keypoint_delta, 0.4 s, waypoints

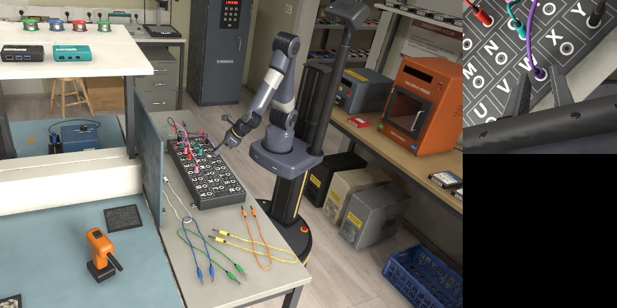R 35 843 1403, -58 81 7, 12 0 99, 27. Base. Camera 924, 6 52 85, 99 -12 0

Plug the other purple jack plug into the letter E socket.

R549424496500500495501500504 B500500500
